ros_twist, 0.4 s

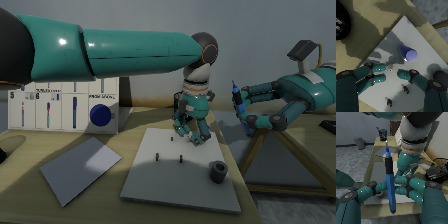R 424 -113 158, 2 85 -52, 100 -2 1, 9, tips 0 -15 130, 12 11 129, -12 12 131. L 482 -28 35, 0 1 -100, -77 -64 0, 20, tips 0 19 130, 12 -18 131, -12 -18 131. Base. Head 6 32. Camera 197 9 296, 85 9 -52, 10 -99 0

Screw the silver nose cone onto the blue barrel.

right_twist: {linear: {x: 0.000, y: 0.000, z: -0.001}, angular: {x: 0.00, y: 0.00, z: 0.00}}
right_gripper: {position: 0.000}
right_thumb: {thumb_x: 0.000, thumb_y: 0.000, thumb_z: 0.000}
right_index: {index_x: 0.000, index_y: 0.000, index_z: 0.000}
right_middle: {middle_x: 0.000, middle_y: 0.000, middle_z: 0.000}
left_twist: {linear: {x: 0.002, y: -0.001, z: -0.050}, angular: {x: 0.00, y: 0.00, z: 0.00}}
left_gripper: {position: 0.020}
left_thumb: {thumb_x: 0.000, thumb_y: 0.000, thumb_z: 0.000}
left_index: {index_x: 0.000, index_y: 0.000, index_z: 0.000}
left_middle: {middle_x: 0.000, middle_y: 0.000, middle_z: 0.000}
cmd_vel: {linear: {x: 0.000, y: 0.000}, angular: {z: 0.000}}
head: {pan: 0.00, tilt: 0.00}
